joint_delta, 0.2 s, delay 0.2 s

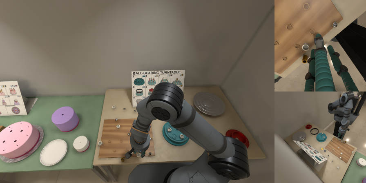R joints 58 -122 48 123 -6 11 64, 281 143 75, 1 -1 -100, 0 -100 1, 40. Torso joints 871. Base. Camera 19 167 885, 68 -2 -73, -3 -100 0

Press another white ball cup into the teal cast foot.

R494498509495520493491500 B500500500
